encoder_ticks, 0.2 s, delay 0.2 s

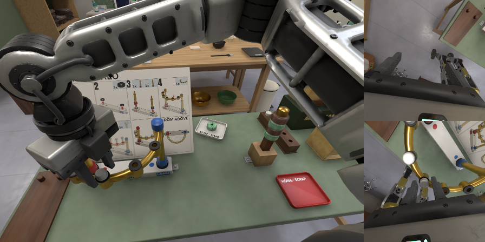R joints 111 7 -101 102 -71 78 -131, 342 44 1058, 0 0 -100, 67 -74 0, 34. L joints 7 113 2 102 114 -93 12, 341 455 1150, 0 0 -100, 0 -100 0, 110. Torso joints 464. Base. Head -23 41. Camera 117 -33 1344, 69 -29 -66, -39 -92 0
3308,2129,901,3212,1238,2937,556,34,2123,3329,2069,3212,3342,986,2187,110,464,0,0,2048,1788,2519

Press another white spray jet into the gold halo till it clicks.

3349,2161,944,3208,1286,2990,549,34,2123,3328,2069,3213,3342,986,2188,110,464,0,0,2048,1789,2518
